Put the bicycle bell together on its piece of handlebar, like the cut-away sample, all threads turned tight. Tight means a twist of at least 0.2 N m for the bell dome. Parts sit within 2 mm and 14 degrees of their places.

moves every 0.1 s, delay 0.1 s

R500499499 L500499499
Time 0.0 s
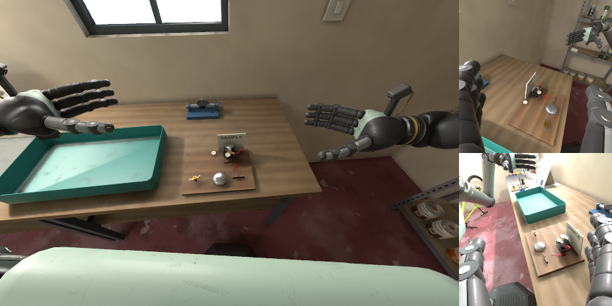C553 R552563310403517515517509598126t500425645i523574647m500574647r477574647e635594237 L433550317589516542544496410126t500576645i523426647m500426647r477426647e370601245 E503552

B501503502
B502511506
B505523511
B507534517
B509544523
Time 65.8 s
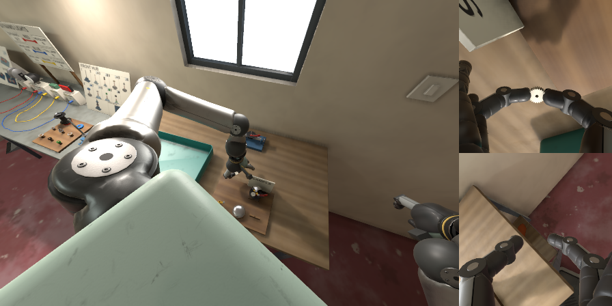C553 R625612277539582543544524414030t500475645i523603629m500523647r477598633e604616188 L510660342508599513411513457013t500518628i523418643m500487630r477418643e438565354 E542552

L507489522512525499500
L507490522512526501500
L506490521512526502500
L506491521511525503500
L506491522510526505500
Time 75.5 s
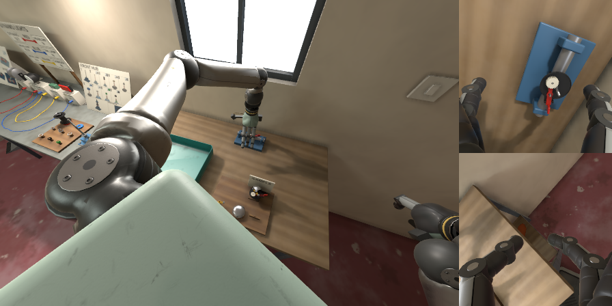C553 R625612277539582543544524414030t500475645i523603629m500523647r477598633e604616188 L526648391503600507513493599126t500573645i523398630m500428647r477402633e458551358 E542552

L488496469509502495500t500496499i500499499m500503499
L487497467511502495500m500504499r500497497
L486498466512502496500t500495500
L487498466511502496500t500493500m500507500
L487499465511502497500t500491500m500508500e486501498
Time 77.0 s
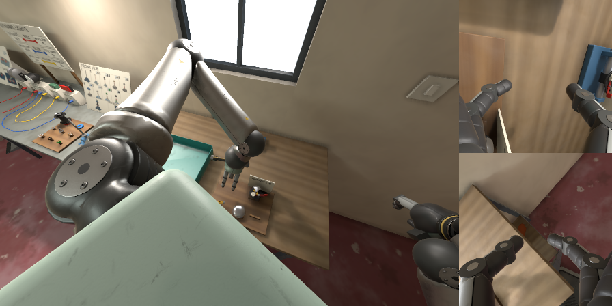C553 R625612277539582542544524414030t500475645i523603629m500523647r477598633e604616188 L504648339494589544528459587066t500547645i523399631m500463647r477397629e480541355 E542552

L488502469494498518500t500491500m500509500e554485479
L489503469493498518500t500491500m500505500e548487478
L489504470492497518500t500490500m500505500e542490477
L490505471492497518500t500489500m500505500e539495476
L490506471492497517500t500498499i500499499m500506499r500501501e531507480
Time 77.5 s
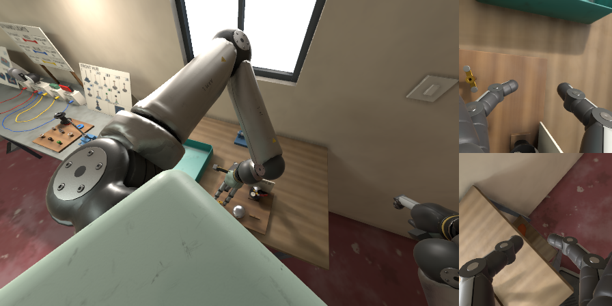C553 R625612277539582543544524414030t500475645i523603629m500523647r477598633e604616188 L497650323463587534535479591046t500535645i523399631m500471647r477397629e506535342 E542552

L490507471492497516500t500495499i500502501m500511498r500505504e523517486
L490508474493497514500i500498498m500501500r500500501
L491509479494498511500t500498500m500501500
L492510482495498509500t500494499i500497498m500504499r500501501
L494510486497499507500t500497500i500496496m500498500r500499499
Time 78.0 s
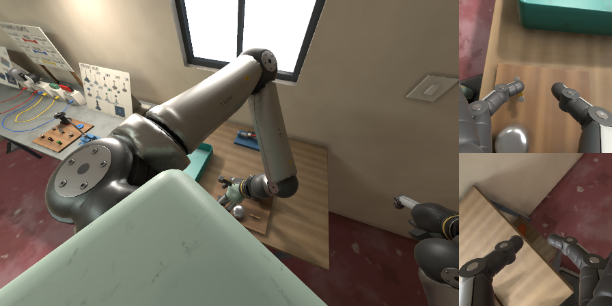C553 R625612277539582543544524414030t500475645i523603629m500523647r477598633e604616188 L492654309440577522534500594035t500529645i523401632m500477646r477399630e516545337 E542552

L495510491r500499499
L497509495
L498505497
hold
hold
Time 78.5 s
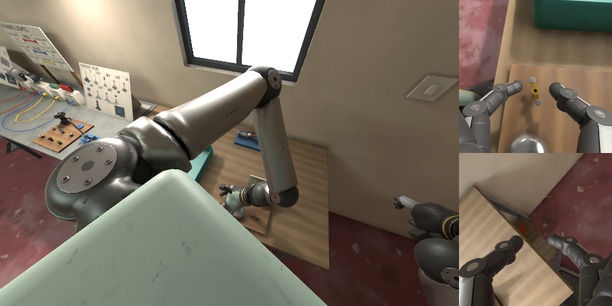C553 R625612277539582543544524414030t500475645i523603629m500523647r477598633e604616188 L490658305436574520533503594033t500526645i523397629m500476646r477398629e518550335 E542552

L499500500
hold
L499501501
hold
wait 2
L498504499499499500500t500497500m500502500
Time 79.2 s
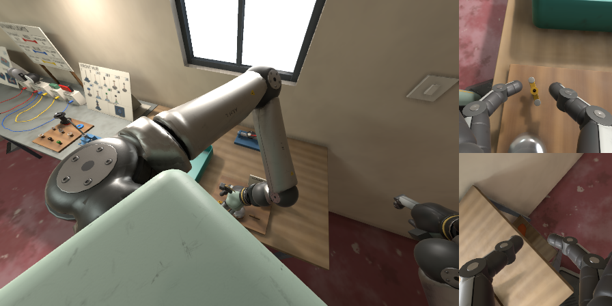C553 R625612277539582543544524414030t500475645i523603629m500523647r477598633e604616188 L490658306436574520533503594033t500526645i523397629m500476646r477398629e518550335 E542552

L498509499t500498500i500501501m500503500r500500501
L499511499t500495499i500503503m500508498r500504503
L499510499t500499500i500500501m500501500r500500501
L499508499t500499501
L499505500t500498500i500501500m500502500r500497497
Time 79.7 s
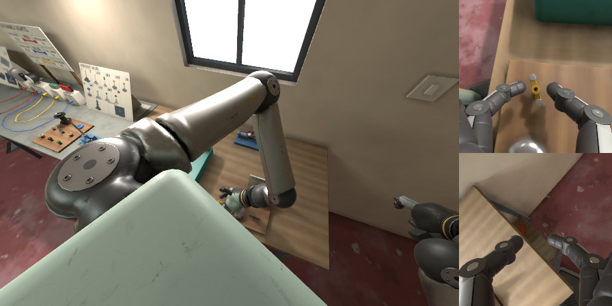C553 R625612277539582543544524414030t500475645i523603629m500523647r477598633e604616188 L490664305436574519533504594027t500524644i523398629m500479646r477401632e518555335 E542552

L499502500t500500501i500500499m500499501r500497497
hold
Lt500496499i500497497m500503499r500497498
Lt500498500i500496496m500501500r500496497
Lt500495500m500504500
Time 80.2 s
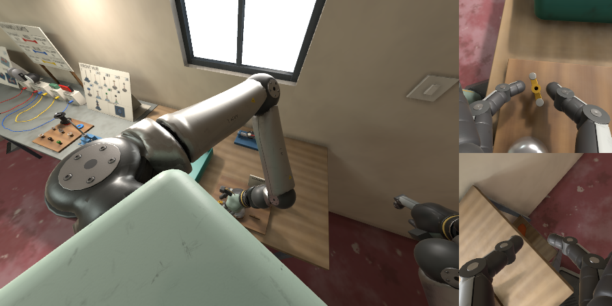C553 R625612277539582543544524414030t500475645i523603629m500523647r477598633e604616188 L490664305436575519533504594023t500521645i523402633m500481646r477399631e518555334 E542552

Lt500496500m500503501
Lt500495500m500504501
Lt500495500m500504500
Lt500495500m500505500
Lt500495500m500505500
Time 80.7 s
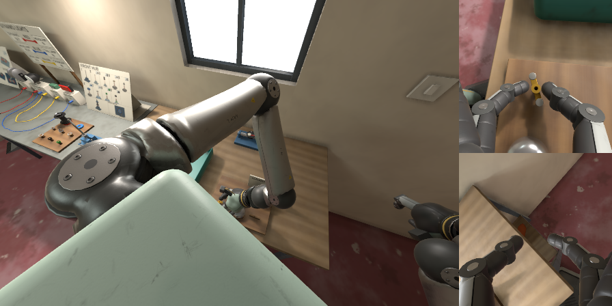C553 R625612277539582543544524414030t500475645i523603629m500523647r477598633e604616188 L490664305436575519533504594012t500516645i523402633m500486647r477399631e518555334 E542552

Lt500495500m500505500
Lt500499500m500502500
Lt500497499i500496497m500505498r500499499
Lt500494497i500499499m500510495r500501501
Lt500492496i500503502m500513494r500505504
